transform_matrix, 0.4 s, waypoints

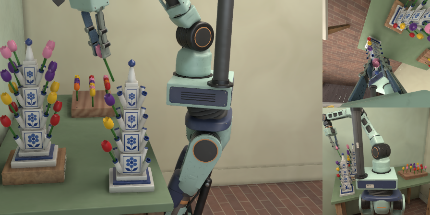R 244 431 444, -13 -27 -95, 86 -51 3, 25. Base. Camera -146 1579 643, 17 -94 -29, -98 -19 3
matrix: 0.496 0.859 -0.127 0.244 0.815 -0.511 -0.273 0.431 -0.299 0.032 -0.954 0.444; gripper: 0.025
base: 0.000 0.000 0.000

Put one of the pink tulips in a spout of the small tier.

matrix: 0.444 0.886 -0.135 0.226 0.841 -0.464 -0.277 0.446 -0.308 0.010 -0.951 0.424; gripper: 0.000
base: 0.000 0.001 0.000
